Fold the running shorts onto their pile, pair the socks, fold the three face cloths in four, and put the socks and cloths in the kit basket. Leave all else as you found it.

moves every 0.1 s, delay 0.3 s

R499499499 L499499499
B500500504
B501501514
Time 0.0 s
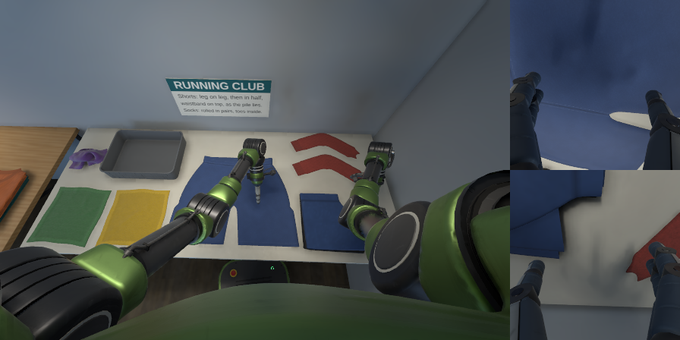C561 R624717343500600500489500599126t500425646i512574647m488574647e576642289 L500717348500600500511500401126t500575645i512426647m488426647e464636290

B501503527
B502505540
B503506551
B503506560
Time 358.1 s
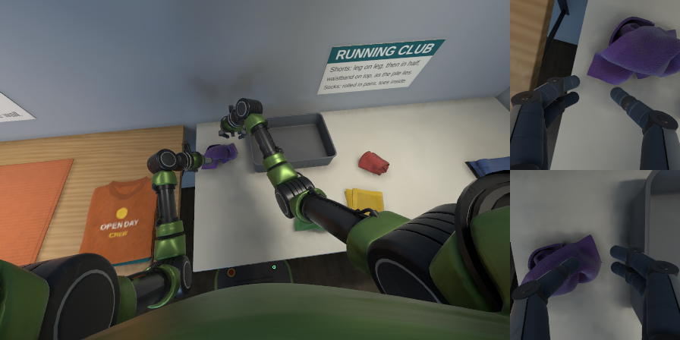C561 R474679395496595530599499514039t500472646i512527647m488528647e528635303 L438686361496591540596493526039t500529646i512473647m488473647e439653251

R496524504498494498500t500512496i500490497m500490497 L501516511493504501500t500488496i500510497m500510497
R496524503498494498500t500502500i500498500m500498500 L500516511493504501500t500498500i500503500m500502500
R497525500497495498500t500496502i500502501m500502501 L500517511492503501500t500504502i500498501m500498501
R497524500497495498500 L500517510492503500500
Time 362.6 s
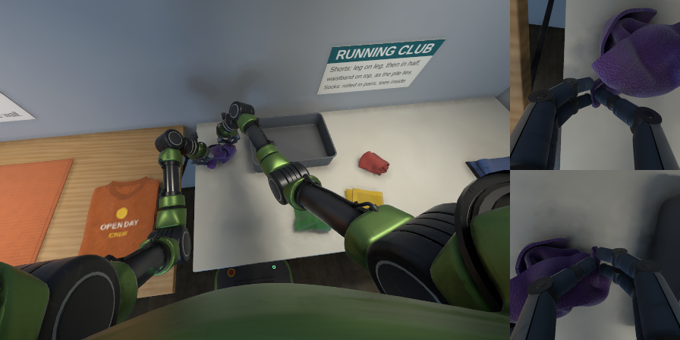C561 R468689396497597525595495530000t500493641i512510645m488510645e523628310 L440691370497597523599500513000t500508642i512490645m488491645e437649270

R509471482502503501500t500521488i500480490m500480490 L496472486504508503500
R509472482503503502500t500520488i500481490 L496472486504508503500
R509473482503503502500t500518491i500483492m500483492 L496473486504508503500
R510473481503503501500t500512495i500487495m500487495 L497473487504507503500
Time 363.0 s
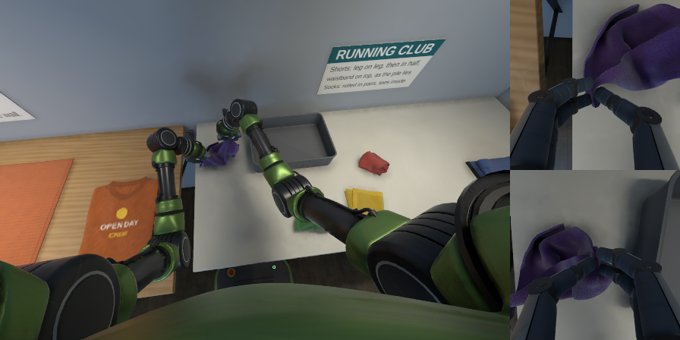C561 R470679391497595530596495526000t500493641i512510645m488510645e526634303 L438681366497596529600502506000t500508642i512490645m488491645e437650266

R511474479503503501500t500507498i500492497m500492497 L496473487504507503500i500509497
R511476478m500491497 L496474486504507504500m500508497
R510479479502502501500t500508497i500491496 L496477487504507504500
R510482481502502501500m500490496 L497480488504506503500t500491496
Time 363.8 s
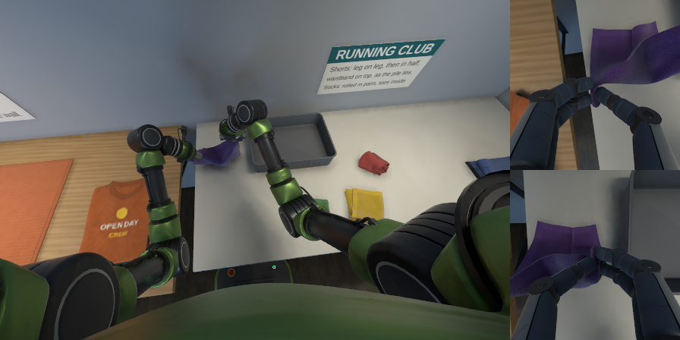C561 R477662378496593536598497520001t500493642i512510646m488511646e532643291 L435663357496592539599510489000t500508643i512491645m488491645e437651263

hold
hold
hold
hold
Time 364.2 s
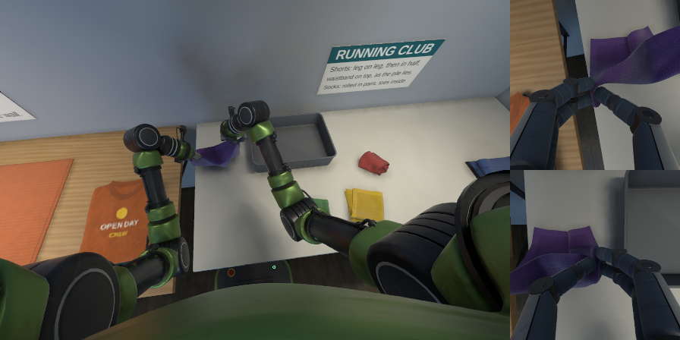C561 R478660376496593538598497519001t500493642i512510646m488511646e533644288 L435661356495591541598511486000t500508643i512491645m488491645e436651263

L501499498
hold
R501499499
hold
L500499499
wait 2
R501498499 L501498499
R501493499e500494501 L501493499e500494501
R500485499e500486501 L501486499e500486501
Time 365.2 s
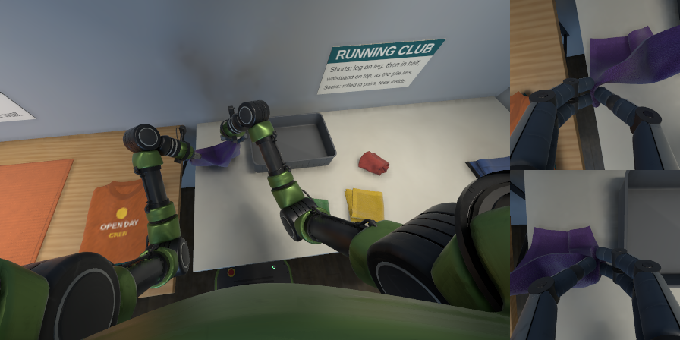C561 R478660376496593537598496519001t500493642i512510646m488511646e533644288 L435661356495591540598511486000t500508643i512491645m488491645e437651262

R500477499e500478501 L500478499e500478501
R500471498e499474502 L500471499e499474503
R501469498e499473503 L501469499e499473504
R501470499e499473503 L501469499e499474504
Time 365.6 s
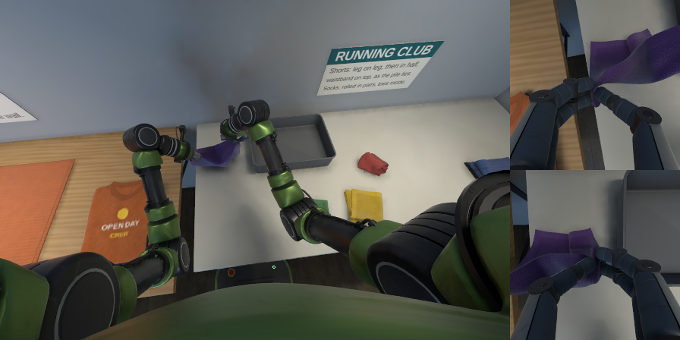C561 R478659376496593537598496519001t500493642i512510646m488511646e533644288 L435660356495591540598511486000t500508643i512491645m488491645e437651262

R501473499e500474502 L501472499e500475502
R501474499e500474502 L501474499e500475501
R501475499e500474501 L501475499e500475501
R501475499e500474501 L501475499e500475501
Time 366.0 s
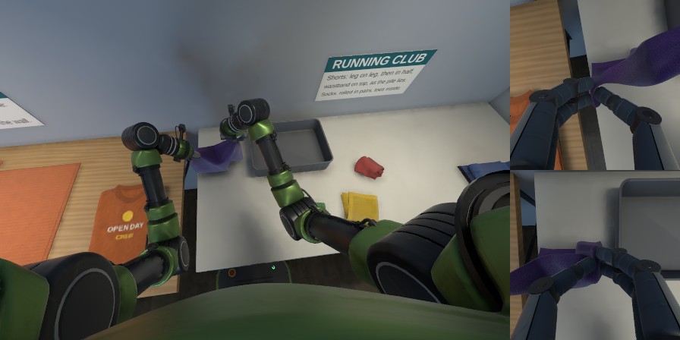C561 R478658376496593538598496519001t500493642i512510646m488511646e532644289 L435659356495591540598511486000t500508643i512491645m488491645e436651263

R501476499e500475501 L500476499e500475500
R501475499e500475501 L500476499e500475501
R501475499e500475501 L500475498e500475501
R500475499e500475501 L501475498e500475501
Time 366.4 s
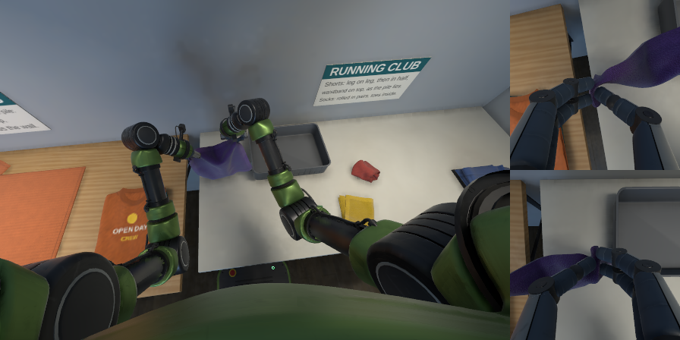C561 R478658376496593537598496519001t500493642i512510646m488511646e532645289 L435659356495591540598511486000t500508643i512491645m488491645e436652263

R500477499e500475500 L501477499e500475500
R500482499e501477499 L501482499e501477498
R501489499e501485499 L501489499e500485499
hold
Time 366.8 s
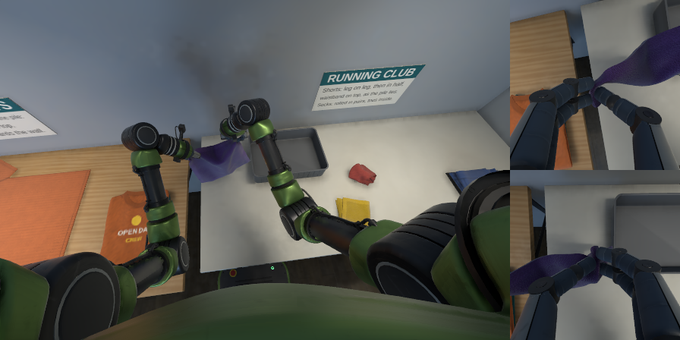C561 R478658376496593537598496519001t500493642i512510646m488511646e532645289 L435659356495591540598511486000t500508643i512491645m488491645e436652263

hold
R501499499
hold
hold
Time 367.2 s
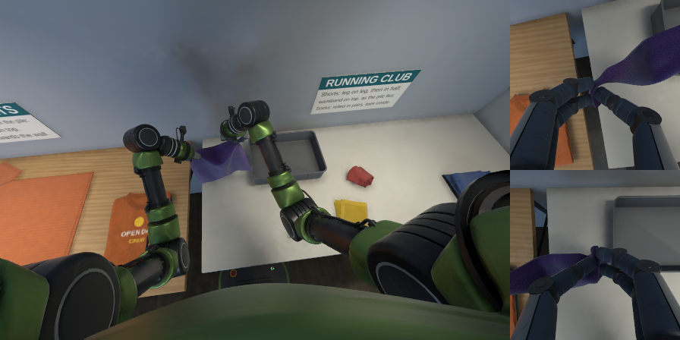C561 R478660376496593537598496519001t500493642i512510646m488511646e533644288 L435661356495591540598511486000t500508643i512491645m488491645e437651262

hold
hold
B493500500
B479501500
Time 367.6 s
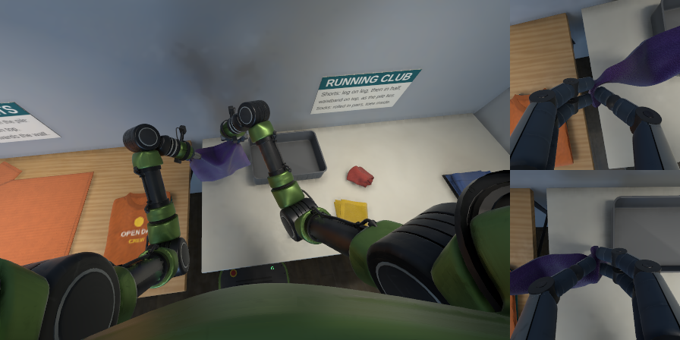C561 R478659376496593537598496519001t500493642i512510646m488511646e533644288 L435661356495591540598511486000t500508643i512491645m488491645e437651262

B464501500
B453502500
B449502501
B452502501
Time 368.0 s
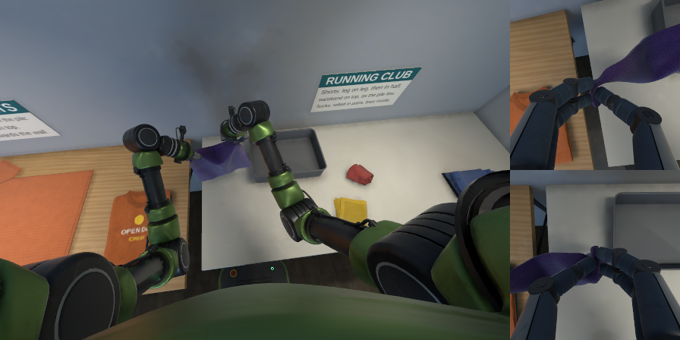C561 R478660374496593537598497519001t500493642i512510646m488511646e533644286 L435661354495592540598511486000t500508643i512491645m488491645e437651260

B463501500
B479500500
hold
hold
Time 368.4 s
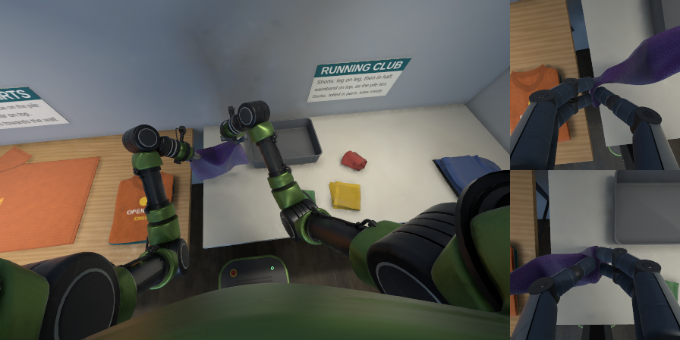C560 R478658377496592538598496519001t500493642i512510646m488511646e532645293 L435660357495591541598511486000t500508643i512491645m488491645e436651267

hold
hold
hold
hold
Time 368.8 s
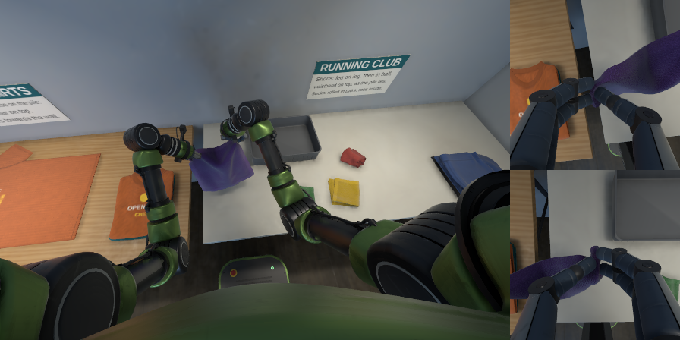C561 R478660376496593537598497519001t500493642i512510646m488511646e532644288 L435661356495591540598511486000t500508643i512491645m488491645e436651262

hold
hold
hold
hold
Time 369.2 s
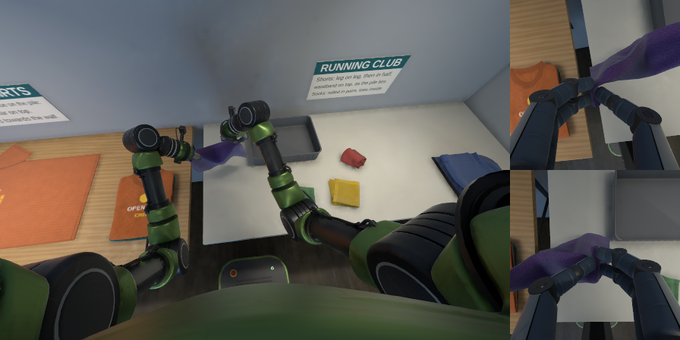C561 R478659375496593538598496519001t500493642i512510646m488511646e533644288 L435660355495591541598511486000t500508643i512491645m488491645e437651262

hold
hold
L501498497
hold
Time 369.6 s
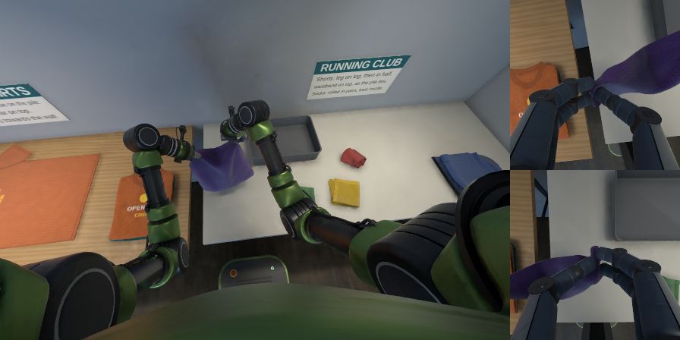C561 R478660376496593537598496519001t500493642i512510646m488511646e533644288 L435661356495591540598511486000t500508643i512491645m488491645e437651262

hold
hold
hold
hold
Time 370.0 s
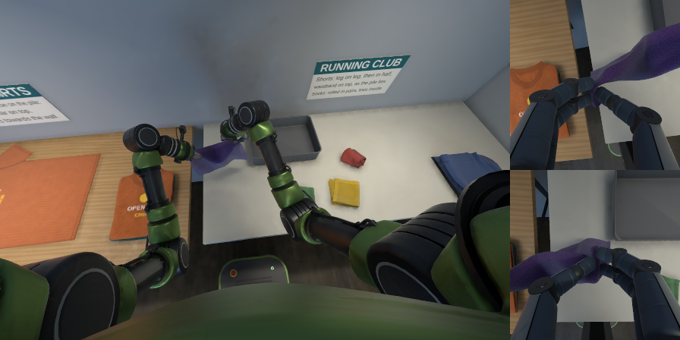C561 R478659376496593538598496519001t500493642i512510646m488511646e533644289 L435660356495591541598511486000t500508643i512491645m488491645e436651263

hold
hold
hold
hold
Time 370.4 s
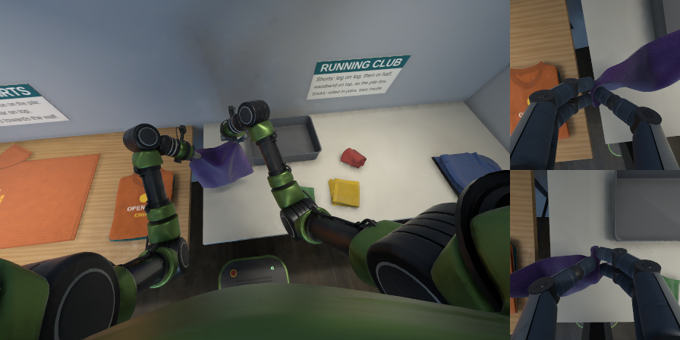C561 R478659376496593537598496519001t500493642i512510646m488511646e533644288 L435661356495591540598511486000t500508643i512491645m488491645e437651262

hold
hold
hold
hold
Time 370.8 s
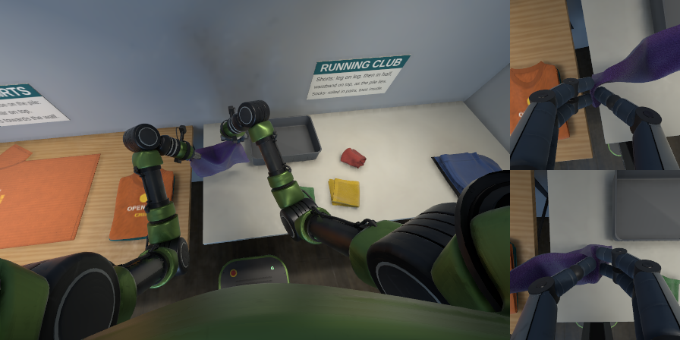C561 R478659376496593537598496519001t500493642i512510646m488511646e533644288 L435661356495591540598511486000t500508643i512491645m488491645e437651263

hold
hold
hold
hold
